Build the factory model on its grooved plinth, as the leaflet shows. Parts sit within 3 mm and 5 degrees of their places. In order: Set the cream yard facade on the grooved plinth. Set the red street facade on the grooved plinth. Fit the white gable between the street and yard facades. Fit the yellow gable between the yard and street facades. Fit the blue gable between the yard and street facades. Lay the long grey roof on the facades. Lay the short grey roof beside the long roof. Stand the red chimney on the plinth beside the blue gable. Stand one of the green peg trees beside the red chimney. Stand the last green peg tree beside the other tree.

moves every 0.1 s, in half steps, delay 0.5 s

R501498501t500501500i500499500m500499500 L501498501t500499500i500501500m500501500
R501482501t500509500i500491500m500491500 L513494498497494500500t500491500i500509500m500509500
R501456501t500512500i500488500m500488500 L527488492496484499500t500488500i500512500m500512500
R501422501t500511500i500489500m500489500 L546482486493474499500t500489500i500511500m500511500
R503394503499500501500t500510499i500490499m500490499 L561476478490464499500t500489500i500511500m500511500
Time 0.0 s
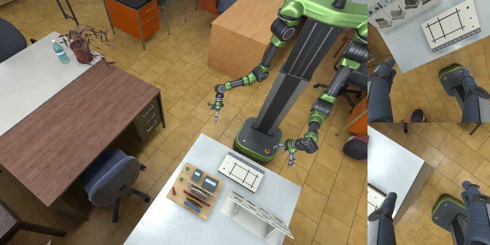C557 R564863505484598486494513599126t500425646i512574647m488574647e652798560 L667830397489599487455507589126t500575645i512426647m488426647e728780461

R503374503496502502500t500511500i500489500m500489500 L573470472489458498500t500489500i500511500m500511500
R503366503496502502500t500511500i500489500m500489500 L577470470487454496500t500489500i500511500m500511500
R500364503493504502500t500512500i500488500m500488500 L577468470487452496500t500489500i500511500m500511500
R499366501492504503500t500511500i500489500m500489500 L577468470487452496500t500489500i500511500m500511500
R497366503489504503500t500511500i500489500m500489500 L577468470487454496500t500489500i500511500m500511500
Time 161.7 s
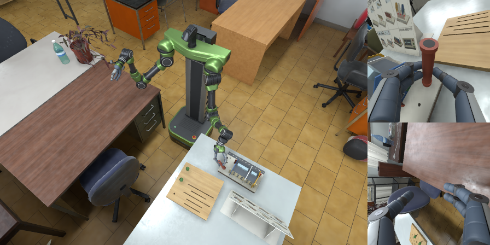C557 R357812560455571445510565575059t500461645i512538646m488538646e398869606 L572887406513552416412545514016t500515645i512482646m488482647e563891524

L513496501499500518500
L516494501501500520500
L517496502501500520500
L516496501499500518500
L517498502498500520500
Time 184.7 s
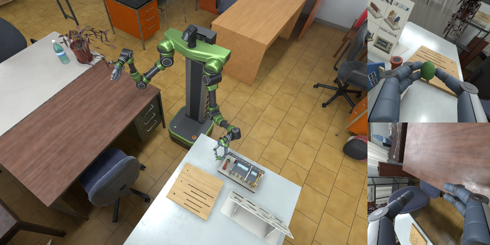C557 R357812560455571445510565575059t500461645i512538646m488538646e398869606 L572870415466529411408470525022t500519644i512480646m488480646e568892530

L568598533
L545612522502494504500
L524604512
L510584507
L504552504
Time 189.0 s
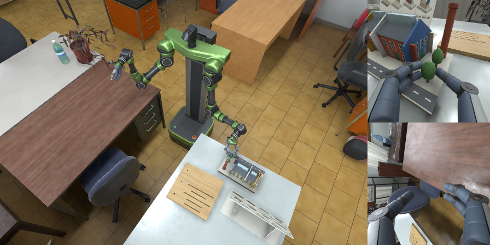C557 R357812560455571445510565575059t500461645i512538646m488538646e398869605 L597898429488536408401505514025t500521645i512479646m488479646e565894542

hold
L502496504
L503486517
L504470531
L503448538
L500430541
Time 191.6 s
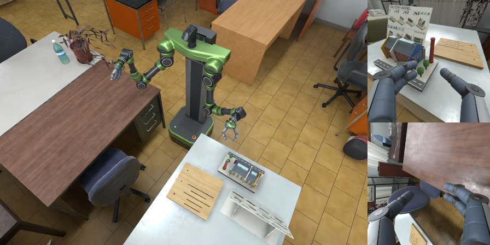C557 R356812560455571445510565575059t500461645i512538646m488538646e398869605 L591870451488536408401505514045t500531645i512470646m488470646e560895548

hold
hold
hold
hold
hold
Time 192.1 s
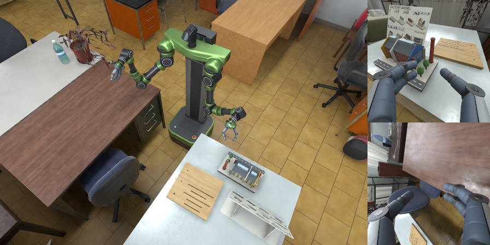C557 R356812560455571445510565575059t500461645i512538646m488538646e398869605 L591870451488536408401505514045t500531645i512470646m488470646e560895548

done
